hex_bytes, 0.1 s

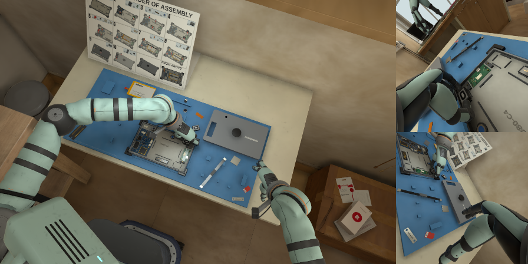R 219 872 177, 0 100 -1, -15 1 99, 81, tips 13 -10 103, 18 89 104, 3 90 105. L -7 983 347, 0 100 0, -93 0 36, 12, tips 14 -22 90, 14 -56 92, 5 -37 53. Base. Camera 996, 3 93 36, 100 -3 0

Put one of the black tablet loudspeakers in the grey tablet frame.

80080080080080080000080080080080080080080080080080080080080380080FE0F80082680D7FA7CD813800800800800800800
